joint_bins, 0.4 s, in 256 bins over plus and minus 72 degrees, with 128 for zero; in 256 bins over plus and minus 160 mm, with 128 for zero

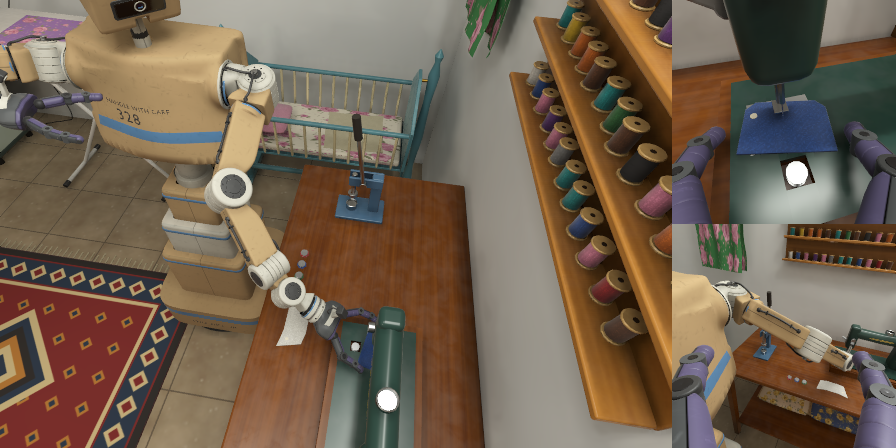R joints 109 44 -89 115 -7 38 -169, 287 15 1251, -29 94 -18, 95 30 5, 126, tips 0 -74 146, 0 74 147. L joints 77 -5 121 57 -6 20 6, 501 656 838, 18 85 -49, 98 -21 0, 113, tips 0 65 146, 0 -64 147. Torso joints 475. Camera 832 594 1737, -60 -6 -80, -15 99 4

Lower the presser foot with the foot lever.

128 128 128 128 128 128 128 255 128 128 128 128 128 128 149 108 133 174 135 104 121 227 128 126 128 128 128 128 128
